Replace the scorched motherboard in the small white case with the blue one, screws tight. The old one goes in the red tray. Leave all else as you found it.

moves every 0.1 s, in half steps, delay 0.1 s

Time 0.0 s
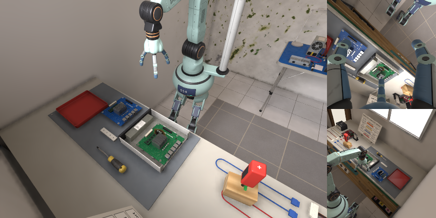C546 R486611436500600500590500456142t500418647i571541647m429541647e544532498

hold
R500494500
R500480500e500482500
R500464500e500464500
R498454498e500456500
R498450498e500456500
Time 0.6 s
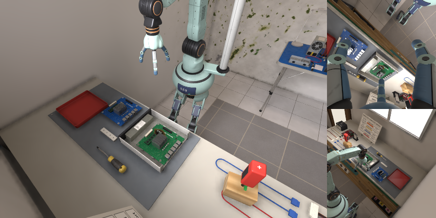C546 R486605436500600500590500456142t500418647i571541647m429541647e544528498

R500456500e500458500
R502470500e498458500
Re498474500
R500500500
hold
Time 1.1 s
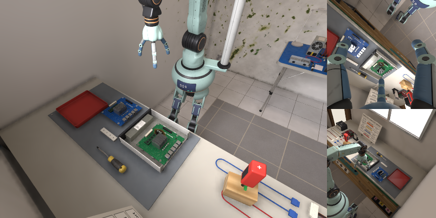C546 R486597436500600500590500456142t500418647i571541647m429541647e544517498

hold
hold
hold
B501502499
B502506497
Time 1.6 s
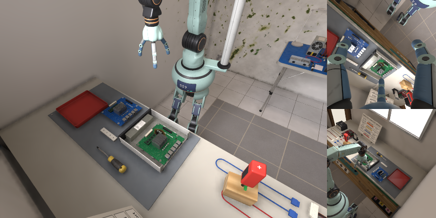C546 R486597436500600500590500456142t500418647i571541647m429541647e544518498

B503511495
B504515493
B505519491
B507523489
B508527487
